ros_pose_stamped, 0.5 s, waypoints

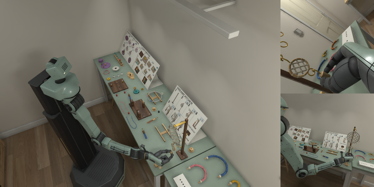R 774 128 112, 58 81 0, 80 -58 -16, 4, tips 20 39 148, 21 72 150, 8 53 80, -14 50 71. Base. Camera 1050 -619 1519, -39 60 -70, 87 49 -7
pose: {position: {x: 0.7743, y: 0.1276, z: 0.1124}, orientation: {x: -0.653, y: -0.269, z: -0.601, w: 0.374}}
gripper: {position: 0.0042}
thumb: {thumb_x: 0.0197, thumb_y: 0.0394, thumb_z: 0.1483}
index: {index_x: 0.0212, index_y: 0.0724, index_z: 0.1497}
middle: {middle_x: 0.0083, middle_y: 0.0530, middle_z: 0.0802}
ring: {ring_x: -0.0138, ring_y: 0.0497, ring_z: 0.0715}
base: {forward: 0.0000, left: 0.0000, turn_left: 0.000}

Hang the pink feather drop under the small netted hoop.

pose: {position: {x: 0.7825, y: 0.1397, z: 0.1070}, orientation: {x: -0.653, y: -0.269, z: -0.601, w: 0.374}}
gripper: {position: 0.0000}
thumb: {thumb_x: 0.0198, thumb_y: 0.0431, thumb_z: 0.1469}
index: {index_x: 0.0213, index_y: 0.0683, index_z: 0.1485}
middle: {middle_x: 0.0082, middle_y: 0.0531, middle_z: 0.0801}
ring: {ring_x: -0.0138, ring_y: 0.0498, ring_z: 0.0714}
